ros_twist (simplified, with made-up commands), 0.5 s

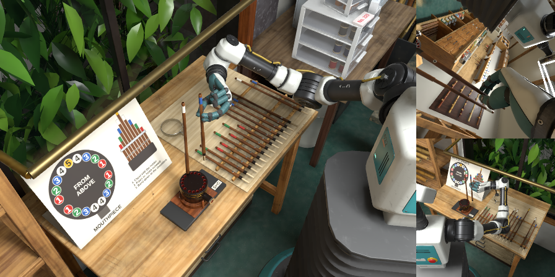R 505 -193 334, 55 84 1, -84 55 1, 4, tips 15 37 124, 24 56 125, 7 56 126, -10 43 56, -22 41 51. Base. Camera 409 572 1136, 7 -64 -76, -99 -11 0

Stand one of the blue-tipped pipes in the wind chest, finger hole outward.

twist: {linear: {x: 0.004, y: 0.010, z: -0.002}, angular: {x: 0.01, y: -0.03, z: 0.01}}
gripper: {position: 0.000}
thumb: {thumb_x: 0.000, thumb_y: 0.000, thumb_z: 0.000}
index: {index_x: 0.000, index_y: 0.000, index_z: 0.000}
middle: {middle_x: 0.000, middle_y: 0.000, middle_z: 0.000}
ring: {ring_x: 0.000, ring_y: 0.000, ring_z: 0.000}
little: {little_x: 0.000, little_y: 0.000, little_z: 0.000}
cmd_vel: {linear: {x: 0.000, y: 0.000}, angular: {z: 0.000}}
